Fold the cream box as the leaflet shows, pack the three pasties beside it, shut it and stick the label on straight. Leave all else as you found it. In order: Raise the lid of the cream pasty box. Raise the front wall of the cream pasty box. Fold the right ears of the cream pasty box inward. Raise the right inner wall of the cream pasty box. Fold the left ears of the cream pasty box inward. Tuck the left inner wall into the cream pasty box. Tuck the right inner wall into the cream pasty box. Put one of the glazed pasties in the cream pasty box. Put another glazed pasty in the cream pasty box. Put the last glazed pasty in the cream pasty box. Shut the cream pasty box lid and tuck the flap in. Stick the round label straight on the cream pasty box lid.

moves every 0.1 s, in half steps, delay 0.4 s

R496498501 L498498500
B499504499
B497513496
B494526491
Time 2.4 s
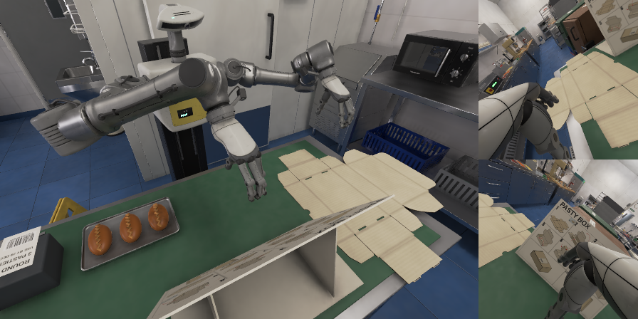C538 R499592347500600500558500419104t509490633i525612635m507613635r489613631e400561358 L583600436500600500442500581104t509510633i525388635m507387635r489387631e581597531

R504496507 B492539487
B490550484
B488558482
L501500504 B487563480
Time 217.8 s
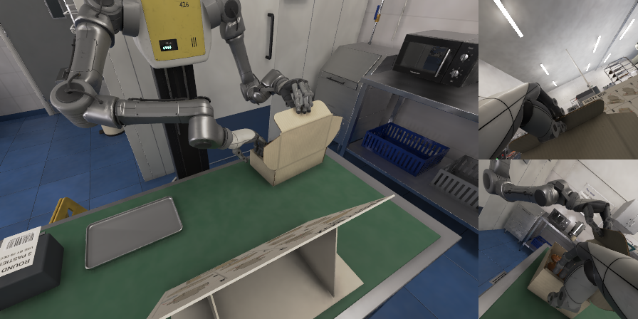C538 R507618404532593516579464550040t514523634i525579636m507579635r489579631e387561391 L545579409520554418471583548000t517458634i526442636m507442636r489442633e512609540

L477462541507500502500t498511501i499487499m500490500
L481462548506504500500t498512501i500489500m500490500r500491499
L496472549505510497500t498511500i500491500m500490500r500489499
L521490550505518488500t498511500i500491500m500490500r500489500
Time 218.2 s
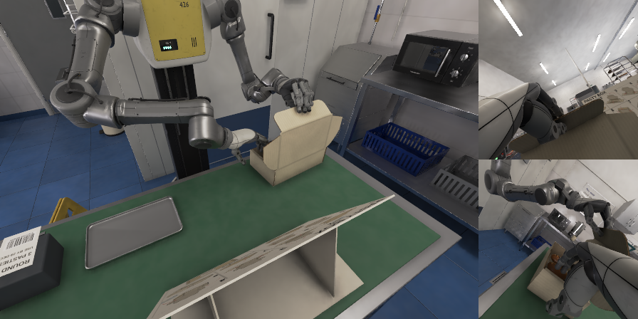C538 R507618404532593516579464550063t512511634i525590636m507590635r489591631e387561391 L545578410520555419470582549003t517459633i525440636m507440636r489440633e514609540

L543506549506526482500t498511500i500490500m500489500r500488500
L556516550505532478500t498511500i500490500m500489500r500489500
R498494500498500500500 L560516549503532479500t498511500i500489500m500489500r500489500
R493482498493498498500 L557516545503532479500r500492500
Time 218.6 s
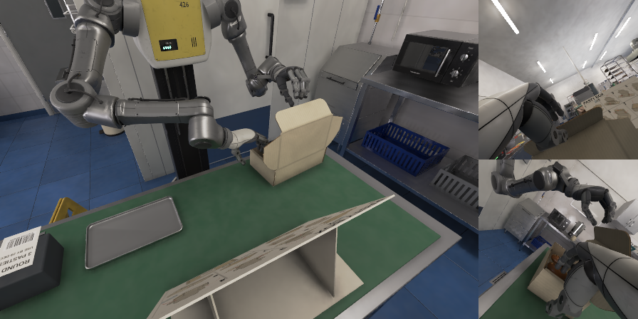C538 R507618404532593516579464550064t512511634i525591636m507591635r489592631e387561391 L542572419517559421471580553030t515472634i525426635m507427635r489428631e522605548

R488472493492496494500 L554516540505532478500t499503500
R486466485489494488500 L549518531504532476500
R488466476486490487500 L545518524502532477500
R490472469483486484500 L541520516500532477500
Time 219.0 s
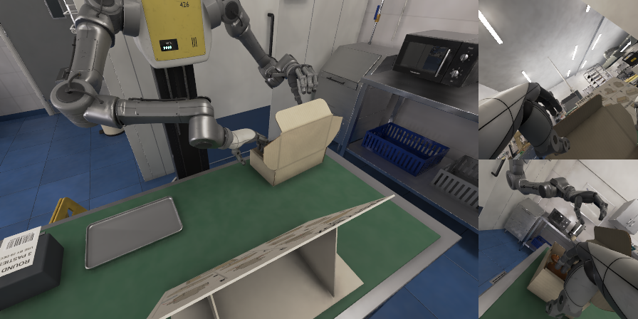C538 R507618404532593516579464550064t512511634i525591636m507591635r489592631e387561391 L552574428510560420494580559057t513486634i525413635m507413635r489413631e540588567

R491480463481480482500 L540522510500532477500
R490486461479478481500 L539522507502532475500
R492486459477476481500 L536522503502532475500
R492488459477476483500 L533520500500530477500
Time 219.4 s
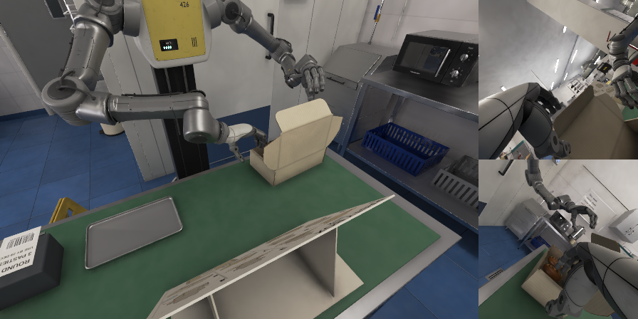C538 R505611401538592510574464556064t512511634i525591636m507591635r489592631e384559389 L562578435501560420521578559064t512489634i524409635m507409635r489408631e555568575

R492488459477476483500 L530522496500530477500
R489488457477476481500 L531522494500532475500
R489490457477476481500e512496499 L531522494500532475500
R491490457477476481500 L531520494500532475500
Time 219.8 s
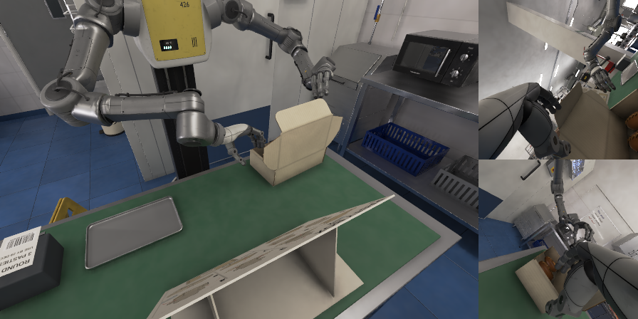C538 R504608392549587503560464572064t512511634i525591636m507591635r489592631e383560390 L570583437494561421547572551064t512489634i524409635m507409635r489408631e565555570

R491488457475476482500 L530520495500530475500
R491488457475478482500 L529522493500530475500
R493490465480482485500 L529522493502530475500
R495494481490488492500 L529520493502532475500
